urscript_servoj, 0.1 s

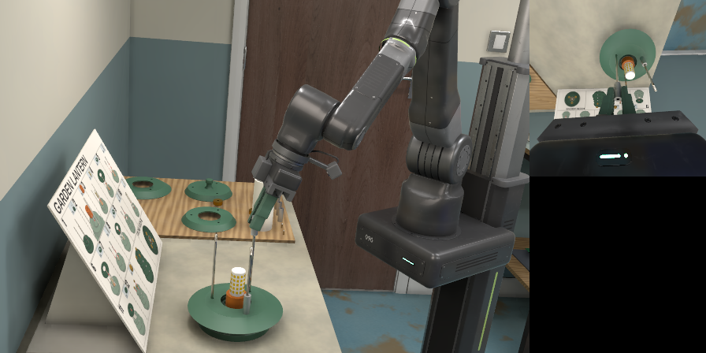R joints -17 33 93 -22 40 -123, 599 49 1009, 32 -15 -93, 42 91 0, 12. Torso joints 483. Base. Camera 1223 917 1478, -56 -76 -34, -82 56 9
servoj([-0.3031, 0.5780, 1.6197, -0.3799, 0.7062, -2.1428])
rq_move(227)
set_torso([0.483])
set_base([0.000, 0.000, 0.0000])

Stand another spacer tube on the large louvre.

servoj([-0.2996, 0.6342, 1.6585, -0.4265, 0.6174, -2.0861])
rq_move(239)
